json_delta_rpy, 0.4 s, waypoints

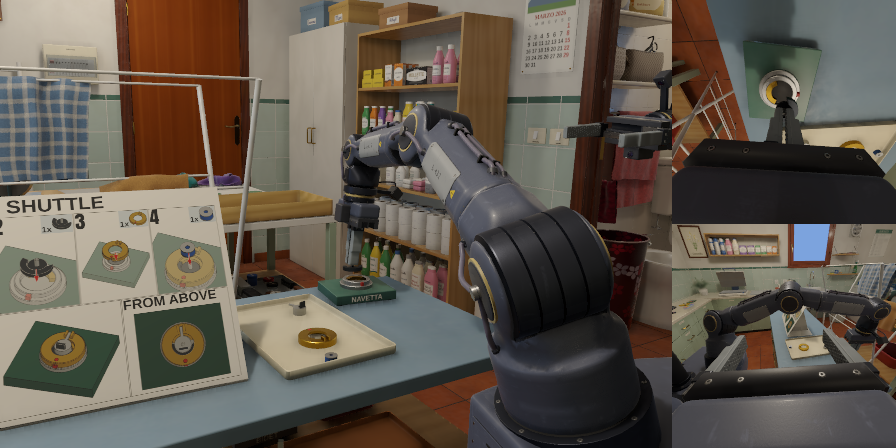R 393 -108 352, -12 99 -7, 99 13 7, 110. L 679 228 84, -4 11 -99, -99 -16 2, 4. Base. Camera -419 523 385, 95 -23 -20, -23 -97 1

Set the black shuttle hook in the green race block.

{"right": {"position": {"x": 0.1, "y": -0.1, "z": 0.0}, "rotation": {"roll": 0.0, "pitch": -0.1, "yaw": 0.0}}, "left": {"position": {"x": 11.5, "y": -14.0, "z": -8.9}, "rotation": {"roll": 1.5, "pitch": -0.7, "yaw": 12.7}, "grip": 0.00}, "base": {"forward": -0.1, "left": 0.0, "turn_left": 0.0}}
